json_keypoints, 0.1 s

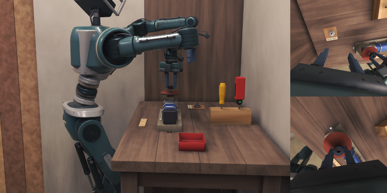R 381 -116 166, 0 1 -100, 60 -80 0, 32. L 569 -7 283, 0 0 -100, -78 -62 0, 62. Base. Camera -496 -1704 448, 41 89 -18, 91 -42 0
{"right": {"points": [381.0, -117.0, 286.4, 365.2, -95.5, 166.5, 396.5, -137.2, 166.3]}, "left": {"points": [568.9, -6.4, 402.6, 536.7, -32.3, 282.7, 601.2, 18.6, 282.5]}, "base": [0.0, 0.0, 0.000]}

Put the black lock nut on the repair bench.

{"right": {"points": [384.2, -151.0, 302.8, 374.0, -131.8, 182.9, 394.3, -168.7, 182.7]}, "left": {"points": [568.5, -6.5, 402.9, 536.4, -32.4, 283.0, 600.9, 18.6, 282.9]}, "base": [-0.2, 0.0, 0.000]}
